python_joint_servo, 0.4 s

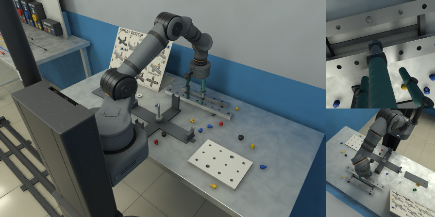R joints -37 45 50 79 -16 59 -56, 626 28 63, 0 0 -100, 53 -85 0, 78. Torso joints 795. Base. Camera -273 -501 777, 61 51 -61, 64 -77 -1
arm.servo_j([-0.642, 0.790, 0.878, 1.383, -0.277, 1.029, -0.982])
arm.gripper.move(0.078)
torso.move(0.795)
base.move(0.000, 0.000, 0.000)

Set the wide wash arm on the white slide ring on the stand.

arm.servo_j([-0.647, 0.794, 0.934, 1.380, -0.257, 0.966, -0.961])
